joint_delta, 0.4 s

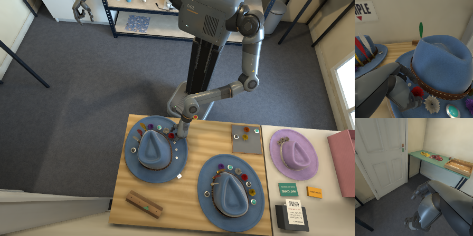R joints -49 55 57 102 93 -65 19, 294 -669 1131, 25 44 -86, 77 -63 -10, 31, tips 17 14 123, 26 79 125, 6 44 75, -13 40 67. L joints 20 31 -49 93 0 -58 109, 606 104 906, 22 -45 -86, -80 -59 10, 20, tips 17 -21 124, 26 -72 125, 6 -44 75, -13 -40 67. Torso joints 799. Base. Camera 912 257 1963, -36 -16 -92, -48 88 4

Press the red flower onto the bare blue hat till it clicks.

R500500500501500500500500t500500500i500499500m500500500r500500500 L500487506494503481515480t501480496i498520496m500500499r500500499 B500500500
